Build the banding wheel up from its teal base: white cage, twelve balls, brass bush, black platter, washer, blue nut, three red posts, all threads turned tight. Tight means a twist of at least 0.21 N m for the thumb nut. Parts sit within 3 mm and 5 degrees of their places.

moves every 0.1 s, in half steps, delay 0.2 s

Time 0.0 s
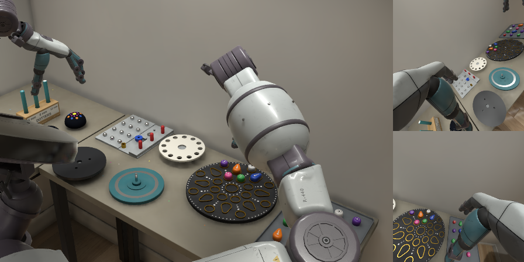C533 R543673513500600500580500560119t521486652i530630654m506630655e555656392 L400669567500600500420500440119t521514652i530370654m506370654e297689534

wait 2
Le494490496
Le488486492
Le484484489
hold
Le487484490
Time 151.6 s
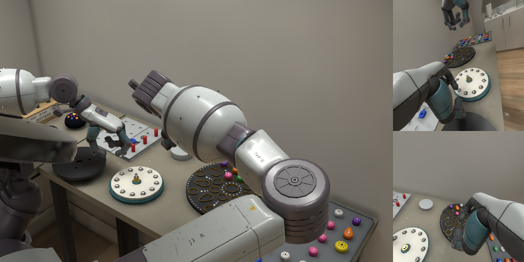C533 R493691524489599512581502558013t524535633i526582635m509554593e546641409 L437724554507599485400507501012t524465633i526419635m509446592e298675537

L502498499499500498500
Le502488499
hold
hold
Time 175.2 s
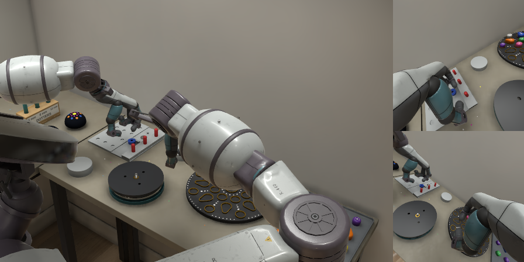C533 R493697517493600503538500593013t524535633i526582635m509554593e553651395 L445723587501598479434485426029t524476635i524408637m509445592e316670550

R550464480498492494500 L514540538t501501501e537502515
R535472485 L505540517505500502500e516514506
R522482491 L498532505e501508502
R511488495500500500500 L501514502
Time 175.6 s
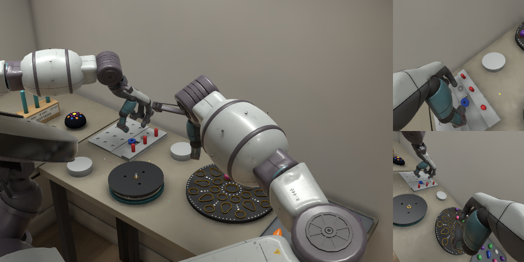C533 R507687512500600500526500597013t524535633i526582635m509554593e555646385 L450728601488598484435480426038t522482643i523402644m509445592e329667556

hold
hold
hold
hold
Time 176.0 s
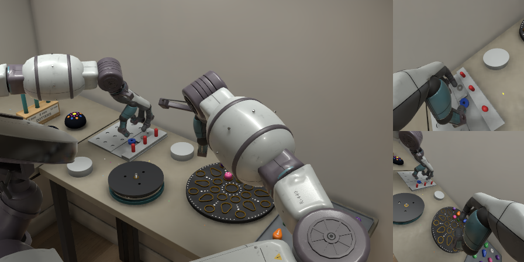C533 R510684510500600500525500597013t524535633i526582635m509554593e555646382 L450733602488598486436481426038t522482643i523402644m509445592e330668556

hold
L501510497
L502518495499500503500
L502522495
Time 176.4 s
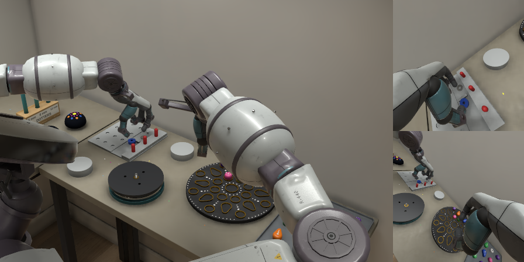C533 R510684510500600500525500597013t524535633i526582635m509554593e555646382 L450733602488598486436481426038t522482643i523402644m509445592e330668556

L503522497
L502518499
L500510500
hold
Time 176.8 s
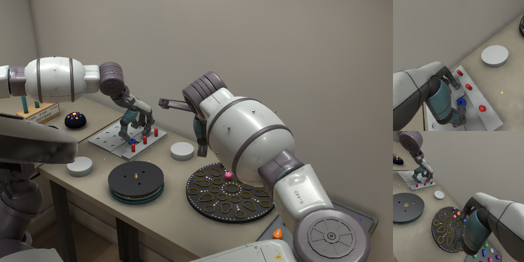C533 R510684510500600500525500597013t524535633i526582635m509554593e555646382 L450737601487598485436480426038t522482643i523402644m509445592e331668557

L500504500
L503504503
L507504506
L510504509i499498501
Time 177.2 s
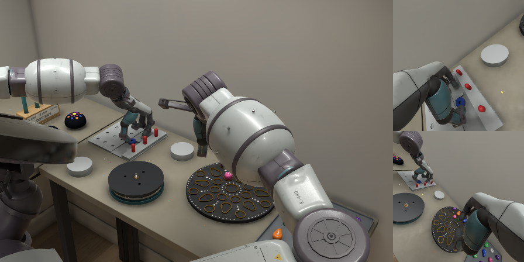C533 R510684510500600500525500597013t524535633i526582635m509554593e555646382 L450738601487598486436481426038t522482643i523402644m509445592e331669557

L514504513
L515504515i499497501
L514504513
L510504509i499496501
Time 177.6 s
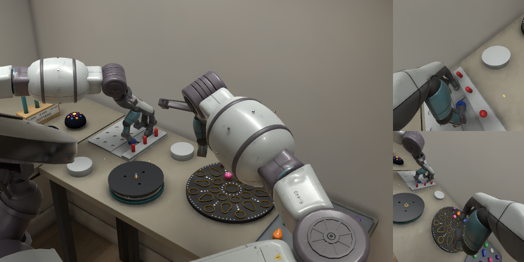C533 R510684510500600500525500597013t524535633i526582635m509554593e555646382 L453738603487598486436481426037t522482643i523404644m509445592e333668558

L507504506
L503500503i499496501
L501496502t501498497i500498501
L499492503502500499500t502495491i500499500e495504498
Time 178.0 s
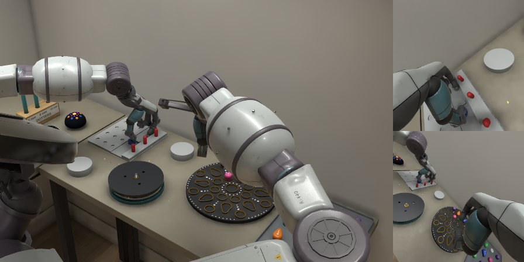C533 R510684510500600500525500597013t524535633i526582635m509554593e555646382 L455738605487598486436481426037t522482643i522403644m509445592e336668559

L500486504505500496500t502492491i500501500e492506497
L505486517511500491500t501490493e489508496
L513488529516500487500t500490497i500501500e489504496
L513500531515500485500
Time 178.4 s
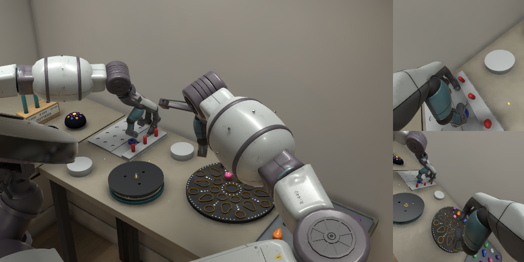C533 R510684510500600500525500597013t524535633i526582635m509554593e555646382 L455736606488598487436483426033t524477636i522401645m509445592e335668558

L511510526514500487500
L504516515509500492500
L501512506
L499506503
